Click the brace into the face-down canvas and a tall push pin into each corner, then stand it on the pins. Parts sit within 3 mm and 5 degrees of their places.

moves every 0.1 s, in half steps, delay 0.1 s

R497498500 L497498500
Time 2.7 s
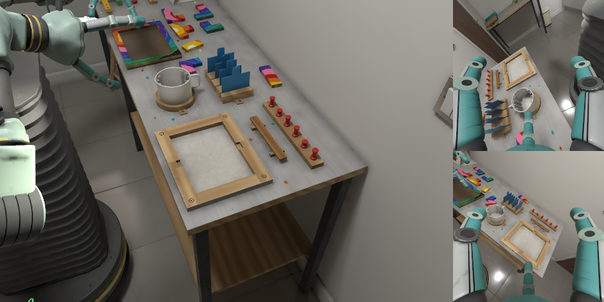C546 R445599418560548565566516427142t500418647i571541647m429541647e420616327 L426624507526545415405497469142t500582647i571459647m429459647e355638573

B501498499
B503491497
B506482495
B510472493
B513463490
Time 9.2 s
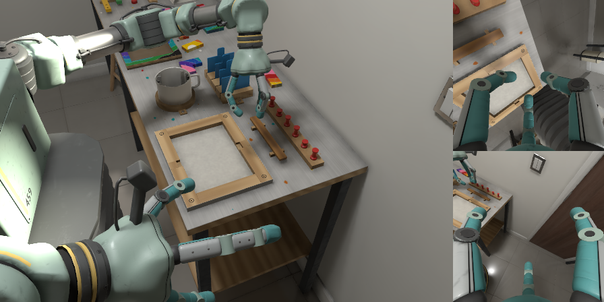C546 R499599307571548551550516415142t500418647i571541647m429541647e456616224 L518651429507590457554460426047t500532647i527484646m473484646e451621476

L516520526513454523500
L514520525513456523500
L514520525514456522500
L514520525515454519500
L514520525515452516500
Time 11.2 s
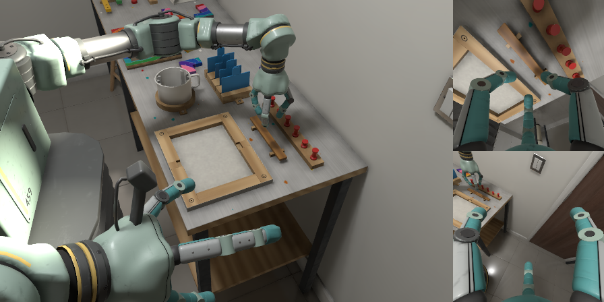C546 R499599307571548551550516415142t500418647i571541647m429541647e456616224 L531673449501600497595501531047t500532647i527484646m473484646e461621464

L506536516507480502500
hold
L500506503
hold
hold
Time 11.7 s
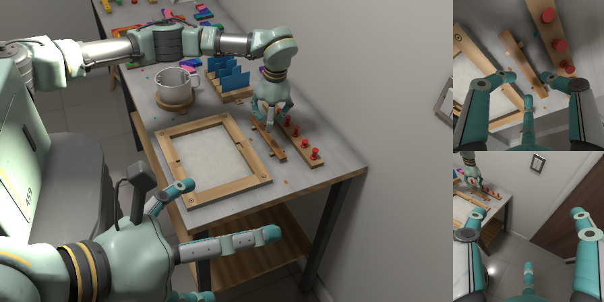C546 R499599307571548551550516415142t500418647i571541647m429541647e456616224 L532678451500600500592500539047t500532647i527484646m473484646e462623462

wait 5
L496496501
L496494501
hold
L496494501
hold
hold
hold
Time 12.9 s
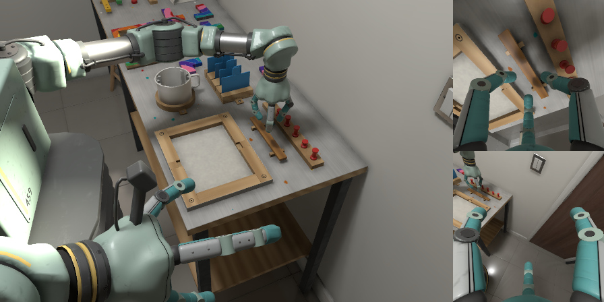C546 R499599307571548551550516415142t500418647i571541647m429541647e456616224 L532678451500600500592500539047t500532647i527484646m473484646e462623463

L493514498
L492532497501498499500
L488548495
L488554495
L489550497
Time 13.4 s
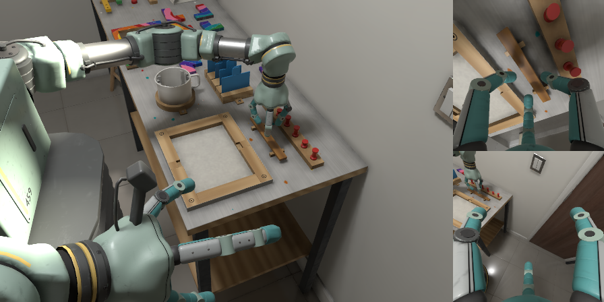C546 R499599307571548551550516415142t500418647i571541647m429541647e456616224 L531684450500600500592500540047t500532647i527484646m473484646e461627463

L493544498t500496500i497502500m503502500
L496540498t500495500i496502500m504502500
L496536498t500495500
L497526500t500495500i496502500m504502500
Lt500496500i496502500m504502500
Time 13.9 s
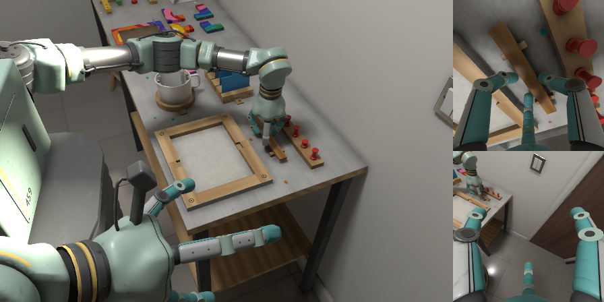C546 R499599307571548551550516415142t500418647i571541647m429541647e456616224 L530692450500600500592500540038t500526647i523486646m477486646e460632462

Lt500499500i499500500m501500500
Lt500497498i496503498m504503498
Lt500496498
Lt500495498i495503498m505503498
Lt500495499i497503499m503503499
hold
L497494500
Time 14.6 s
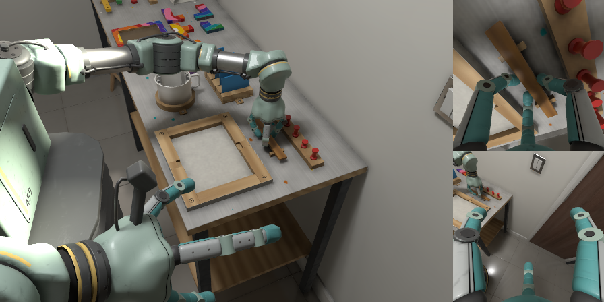C546 R499599307571548551550516415142t500418647i571541647m429541647e456616224 L530693450500600500592500540030t500524646i519487645m481488645e460632462

L496482501i498503499m502503499
L494466500
L486456496
L478454490500498500500
L476464492499490499500
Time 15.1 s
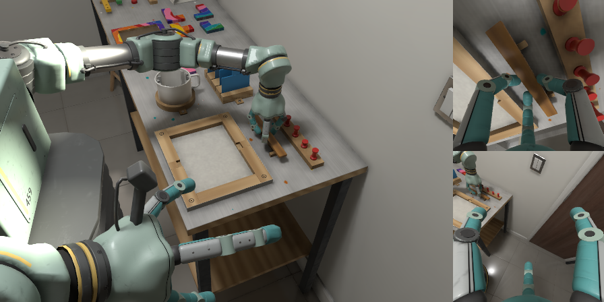C546 R499599307571548551550516415142t500418647i571541647m429541647e456616224 L529687449500600501592499540029t500524647i518488645m482488645e460630464

L479476492499478499500
L479488492499466499500t500496499i498502500m502502500e488496514
L475494490500458500500e488496514
L468496486500452500500
L461494484499450499500t500496499i497503499m503503499
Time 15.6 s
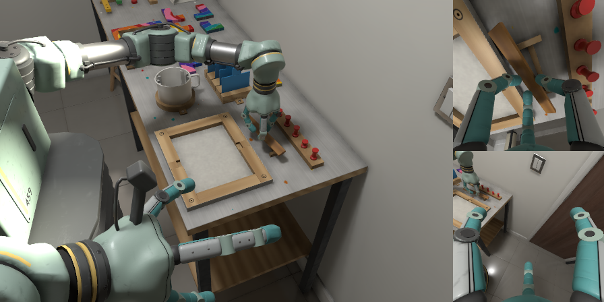C546 R499599307571548551550516415142t500418647i571541647m429541647e456616224 L525685447501600501581499558027t500522646i518488646m482488646e457629468

L456496481499448499500
L454494479500448497500t500497499i499502499m501502499e476510521
L453496481500448497500i500502500m500502500e475506523
L454496479500448497500t500498499i501502500m499502500
L453496481499448499500i502501500m498501500
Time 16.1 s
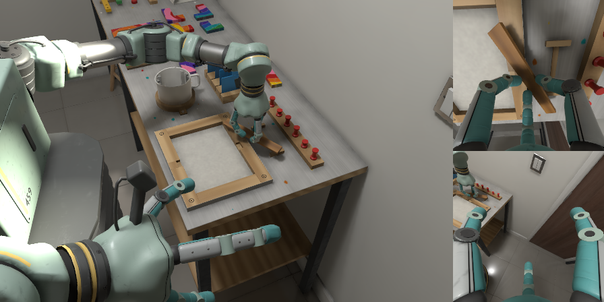C546 R499599307571548551550516415142t500418647i571541647m429541647e456616224 L517684444503600501557498582026t500522646i517488646m483488646e451630473

L454496479499448499500t500499500e479508516
L454494479499448499500e482502516
L454494479500448500500t500498500e485500513
L454496479500448500500i500502500m500502500
L454496479500448500500
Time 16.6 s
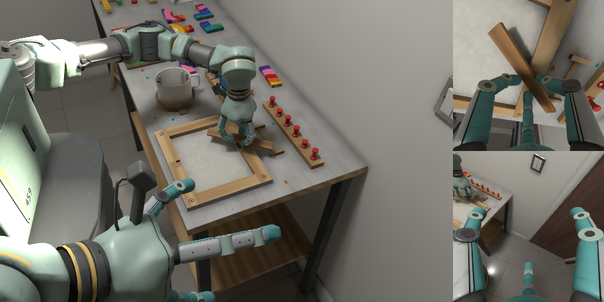C546 R499599307571548551550516415142t500418647i571541647m429541647e456616224 L509684440503600502526497597028t500522647i518488646m482488646e447631476

L454496479500448497500i500501500m500501500e484504512
L454494479500448497500i501501500m499501500e485502511
L453494481500448497500t500499499e485504511
L453496481499448499500e487504509
L454496479499448499500e488502508
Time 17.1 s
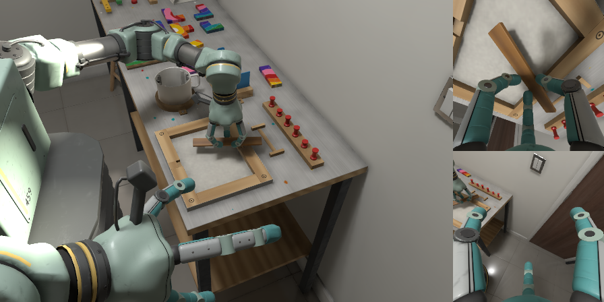C546 R499599307571548551550516415142t500418647i571541647m429541647e456616224 L500683436504600503492497600029t500523647i519488646m481488646e444632478

L458496481499450499500e491502505
L468496486500454500500t500497499i498502499m502502499
L478500490500460500500t500495499i496503499m504503499
L481508493500472500500i496503498m504503498e497508500
L479518492e494506503
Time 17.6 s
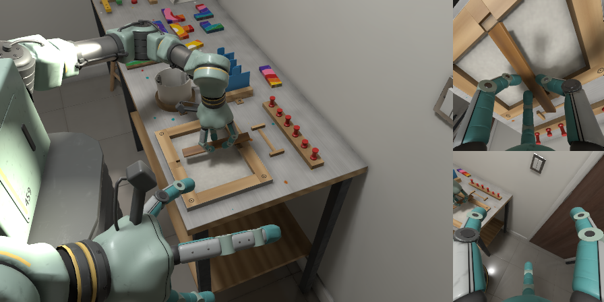C546 R499599307571548551550516415142t500418647i571541647m429541647e456616224 L494684433503600504463497593027t500522647i517488646m483488646e442633479

L483518493t500497499i499502499m501502499e496500504
Lt500498499i501502500m499502500
hold
Lt500498499i502501500m498501500
L497498500
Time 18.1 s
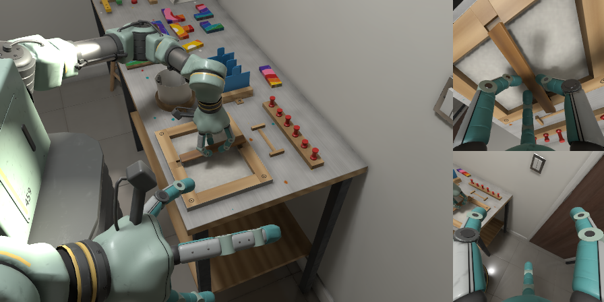C546 R499599307571548551550516415142t500418647i571541647m429541647e456616224 L493686432503600504461498592027t500522647i517488646m483488646e442633480

hold
Li501501500m499501500
Li500502500m500502500
Lt500497499i498503499m502503499
hold
hold
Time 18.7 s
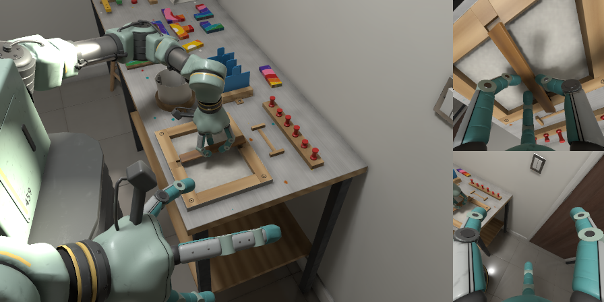C546 R499599307571548551550516415142t500418647i571541647m429541647e456616224 L493686432503600504461498592028t500522646i519488646m481488646e442633480

Lm501502499
Li499502500
Lt500498499i500501500m500501500
hold
hold
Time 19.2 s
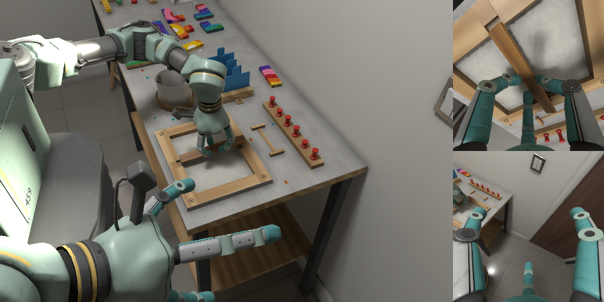C546 R499599307571548551550516415142t500418647i571541647m429541647e456616224 L493686432503600504461498592028t500522646i518488646m482488646e442633480

L496498501496500496500t500499500i501501500m499501500
L496496501492500494500m500501500
L491498502486500491500t500498500
L491498502482500489500
L490498504478500488500t500498499
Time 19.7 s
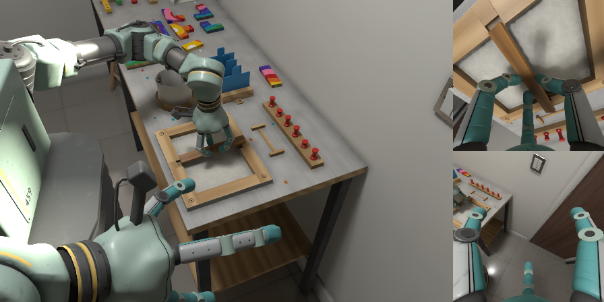C546 R499599307571548551550516415142t500418647i571541647m429541647e456616224 L492686432506600500461503592028t500522647i519488646m482488646e438635482

L489496502475500487500t500499499m499501500
L490496504475500487500
L489498502475500487500
L491498502479500489500
L493498501483500491500t500497499i498502499m502502499
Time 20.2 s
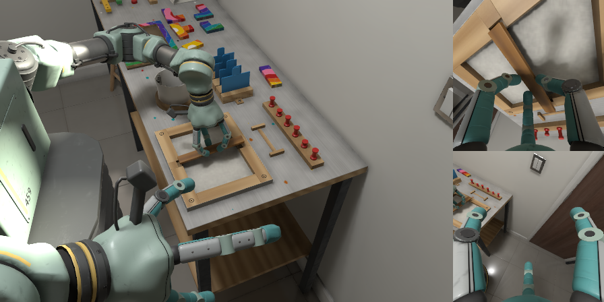C546 R499599307571548551550516415142t500418647i571541647m429541647e456616224 L491686432514598484462520590029t500522646i519488646m481488646e428639486

L496496501489500494500t500496499i497503499m503503499
Lt500502501i501500501m499500501
Lm498499501
hold
hold
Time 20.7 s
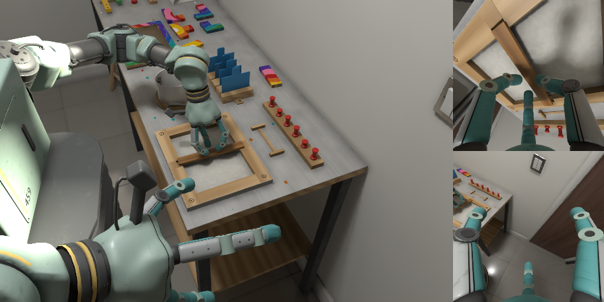C546 R499599307571548551550516415142t500418647i571541647m429541647e456616224 L490686432517596478463527589029t500523647i519489647m481489646e425640487

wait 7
L500498497507502505500t500508500i507496500m493496500
L502498496512502511500t500509500i508495500m492495500
L503498494518504514500m493496500
L503498494519502515500
L505498493520504517500
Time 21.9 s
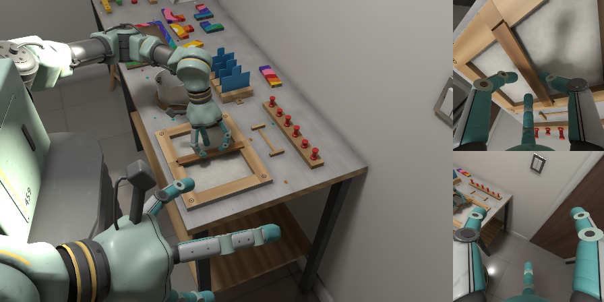C546 R499599307571548551550516415142t500418647i571541647m429541647e456616224 L491686432512598484462520591046t500532647i527484647m473484647e431638485

L503498494522504515500
L505498493522504515500
L503500494521502514500
L502508496515502511500
L500516497
